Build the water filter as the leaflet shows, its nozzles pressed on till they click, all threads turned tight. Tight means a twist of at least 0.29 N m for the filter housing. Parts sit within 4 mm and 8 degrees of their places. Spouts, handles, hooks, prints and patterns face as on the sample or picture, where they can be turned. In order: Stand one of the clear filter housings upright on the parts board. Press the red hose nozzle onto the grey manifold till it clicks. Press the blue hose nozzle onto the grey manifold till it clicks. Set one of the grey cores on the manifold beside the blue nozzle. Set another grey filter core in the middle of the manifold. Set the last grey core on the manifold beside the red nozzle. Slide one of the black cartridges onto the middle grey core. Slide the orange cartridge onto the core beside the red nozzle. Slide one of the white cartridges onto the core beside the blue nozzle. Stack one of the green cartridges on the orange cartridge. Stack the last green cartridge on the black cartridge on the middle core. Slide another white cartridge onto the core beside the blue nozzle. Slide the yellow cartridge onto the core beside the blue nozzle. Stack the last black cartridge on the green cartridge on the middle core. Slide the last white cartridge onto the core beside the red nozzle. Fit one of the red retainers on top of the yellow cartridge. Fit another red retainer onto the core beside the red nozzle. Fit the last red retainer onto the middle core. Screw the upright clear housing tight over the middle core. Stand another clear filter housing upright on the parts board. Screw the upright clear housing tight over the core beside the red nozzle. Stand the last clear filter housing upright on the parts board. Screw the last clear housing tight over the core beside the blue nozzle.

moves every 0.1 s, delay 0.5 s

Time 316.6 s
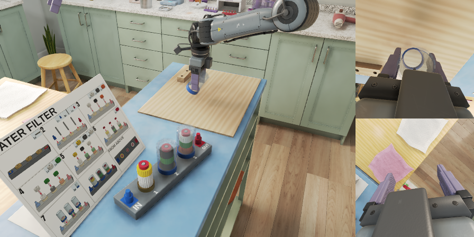C535 R378574534456588480457500590094e474565581 L517643507503600499463500407058e576557453

L509502495497491484500e492502536
L506505497498493488500e489502521
L503506499499495492500e488503510
L500504500499497496500
L500502501
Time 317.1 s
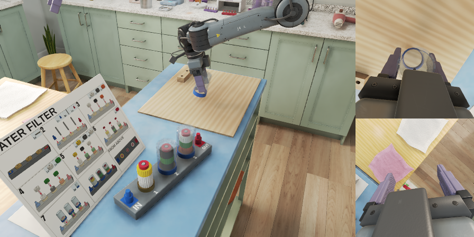C535 R378574534456588480457500590094e474565581 L522643502533594493480500402058e581561485

L500501500
hold
hold
hold
L500507500
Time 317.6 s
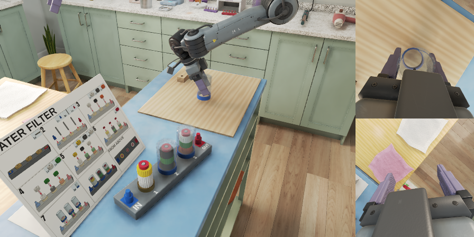C535 R378574534456588480457500590094e474565581 L524645502546589495489500401058e577562491

L500514500500500499500
L500513500
L499508501
L500504500
hold
hold
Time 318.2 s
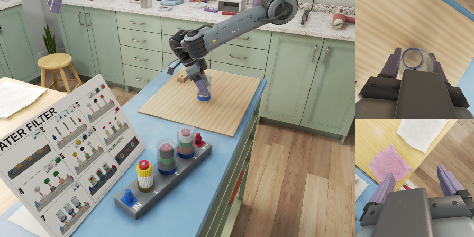C535 R378574534456588480457500590094e474565581 L524647502546588495489500401058e575563489

L500502499500501500517
hold
hold
hold
hold
L500499501
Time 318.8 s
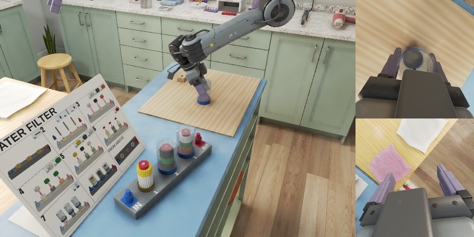C535 R378574534456588480457500590094e474565581 L524650502547588494489500401058e573563488

hold
hold
hold
L500499500501497503500
L499498501501493505500
